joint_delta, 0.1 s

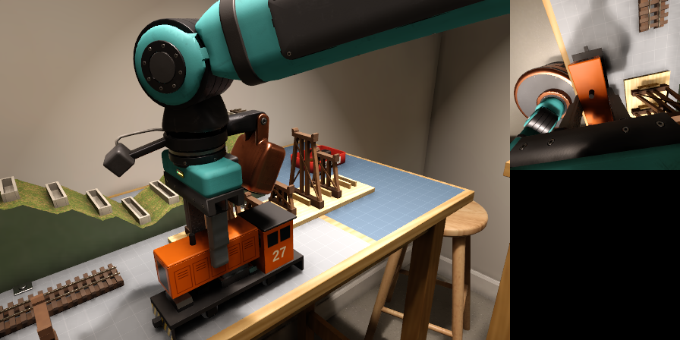R joints -30 -13 118 0 75 122, 451 227 89, 0 0 -100, 100 -4 0, 42. Camera 105 412 341, 74 -57 -37, -63 -78 -5

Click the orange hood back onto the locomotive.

R501504523499473499492
